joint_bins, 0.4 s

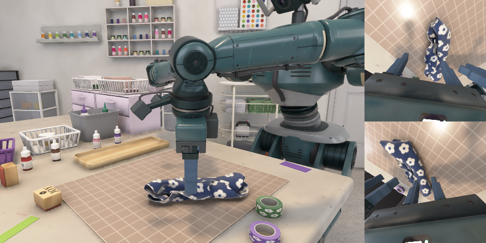R joints 77 30 -80 100 -103 74 -67, 485 -28 87, 17 33 -93, -66 -66 -36, 30. L joints 93 6 -104 43 -66 85 -12, 583 57 85, -16 -15 -98, -70 -68 22, 79. Torso joints 272. Base. Camera 889 360 271, -67 -71 -21, -73 68 -1

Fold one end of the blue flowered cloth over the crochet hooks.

127 129 128 130 126 127 129 69 122 109 129 100 128 131 120 184 128 128 128 128
